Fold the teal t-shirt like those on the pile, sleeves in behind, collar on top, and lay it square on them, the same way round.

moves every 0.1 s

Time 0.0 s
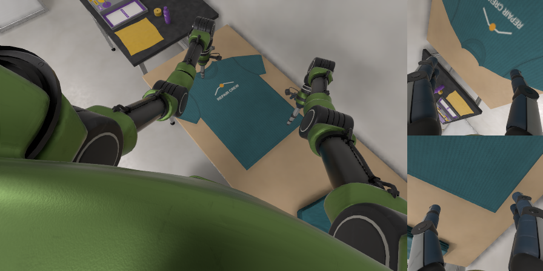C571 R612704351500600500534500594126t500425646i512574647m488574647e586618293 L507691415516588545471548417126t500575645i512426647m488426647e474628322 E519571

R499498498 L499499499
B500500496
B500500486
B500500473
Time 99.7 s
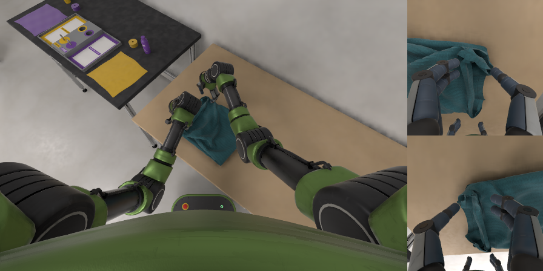C567 R507699393500600500576500436060t500461645i512537647m488538647e542636298 L475699354501600500423501564061t500540646i512462647m488462647e454652263 E500566

R497502500498500498500 L505502498498500498500
R496504500498500498500 L505504498498500497500
R496505501498500498500 L505505498497500497500
R497507500499500498500 L505507498497500497500
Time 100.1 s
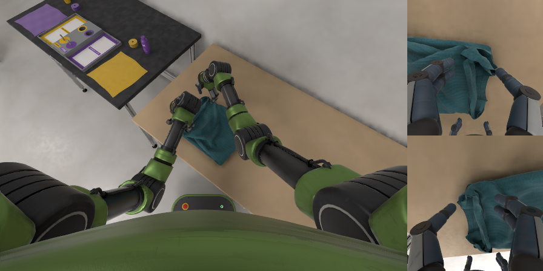C567 R506700393503600497576496436069t500456645i512542647m488542647e541634300 L476700353504600497424505564075t500547646i512455647m488455647e454652264 E500566

R498508500499500498500 L504508498497500497500
R498511500499500498500 L503511498498500497500
R498513500499500498500 L503513498498500497500
R499516499499500498500 L503515498498500497500
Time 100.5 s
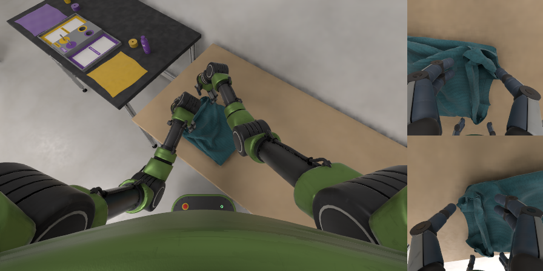C567 R506704394505600496576493436070t500456645i512542647m488542647e539631303 L478704353507600494424509564076t500547646i512454647m488454647e454652265 E500566

R499516499 L502515499498500497500
R500514499499500499500 L501514499498500497500
R500510499 L501510499
R500505499 L501506499
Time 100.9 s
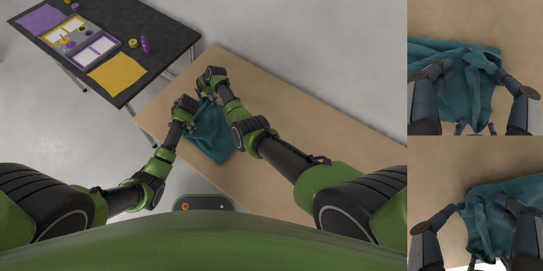C567 R505709394507600494576491436070t500456645i512542647m488542647e538629305 L478709352510599491424514564076t500547646i512454647m488454647e454652265 E500566

hold
hold
hold
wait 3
Rt500505500i500495500m500495500 Lt500496500i500505500m500505500
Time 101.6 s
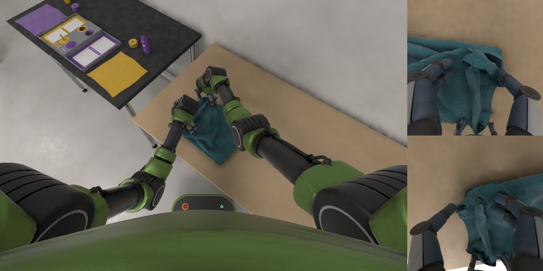C567 R505710394507600494576491436069t500456645i512542647m488542647e538629305 L479710352510599491424514564075t500547646i512455647m488454647e454652265 E500566

L500499499
Rt500505500i500495500m500495500 Lt500496500i500505500m500505500
Rt500505500i500495500m500495500 Lt500495500i500505500m500505500
Rt500505500i500495500m500495500 Li500505500m500505500
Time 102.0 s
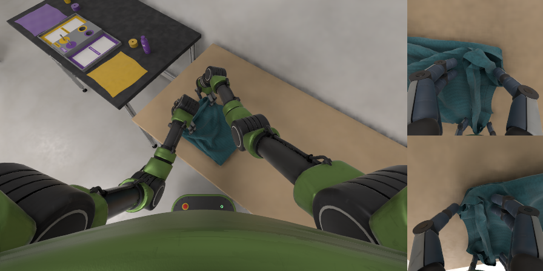C567 R505710394507600494576491436057t500463645i512536647m488536647e538629305 L479710352510599491424514564064t500541646i512461647m488461647e454652265 E500566

Rt500505500i500495500m500495500 L500499499t500495500i500505500m500505500
Rt500505500i500495500m500495500 Lt500495500i500505500m500505500
Rt500505500i500495500m500495500 Lt500495500i500505500m500505500
Rt500505500i500495500m500495500 Lt500495500i500505500m500505500
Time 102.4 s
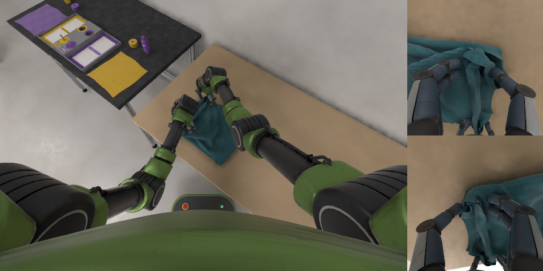C567 R505710394507600494576491436045t500469645i512530647m488530647e538629305 L479710352510599491424514564052t500536646i512467647m488466647e454652265 E500566

Rt500505500i500495500m500495500 Lt500495500i500505500m500505500
Rt500505500i500495500m500495500 Lt500494500i500505500m500505500
Rt500505500i500495500m500495500 Lt500494500i500505500m500505500
Rt500505500i500495500m500495500 Lt500494500i500505500m500506500
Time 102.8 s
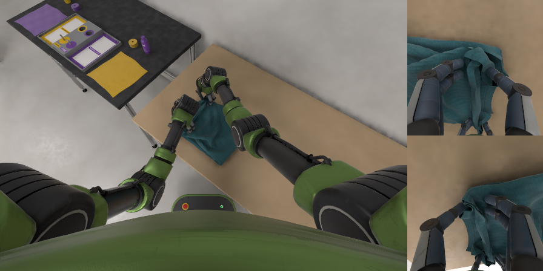C567 R505710394507600494576491436033t500475645i512525647m488525647e538629305 L479710352510599491424514564040t500529646i512472647m488472647e454652265 E500566

Rt500505500i500495500m500495500 L500499499t500494500i500506500m500506500
Rt500505500i500495500m500495500 Lt500494500i500505500m500506500
R500498499t500505500i500495500m500495500 Lt500494500i500506500m500506500
Rt500505500i500495500m500495500 Lt500494500i500506500m500506500
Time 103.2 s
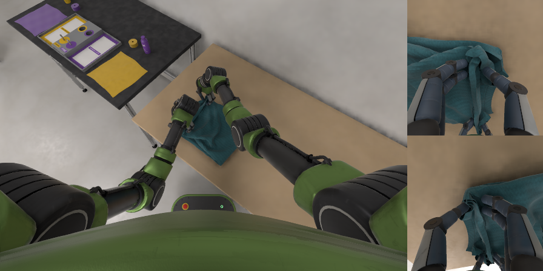C567 R505710394507600494576491436021t500481645i512519647m488519647e538629305 L479710352510599491424514564025t500522646i512479647m488479647e454652265 E500566

Rt500505500i500495500m500495500 Lt500494500i500506500m500506500
Rt500505500i500494500m500495500 Lt500494500i500506500m500506500
Rt500505500i500494500m500495500 Lt500494500i500506500m500506500
Rt500505500i500494500m500495500 Lt500494500i500506500m500506500
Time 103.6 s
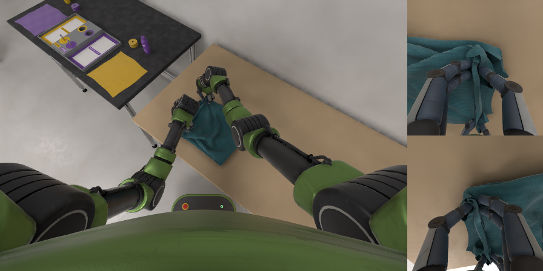C567 R505710394507600494576491436010t500487646i512513647m488513647e538629305 L479710352510599491424514564011t500514646i512486647m488486647e454652265 E500566

Rt500505500i500494500m500495500 Lt500494500i500506500m500506500
Rt500505500i500494500m500494500 Lt500494500i500506500m500506500
Rt500505500i500493500m500494500 Lt500494500i500506500m500506500
Rt500506500i500493499m500494500 Lt500494499i500506499m500506499
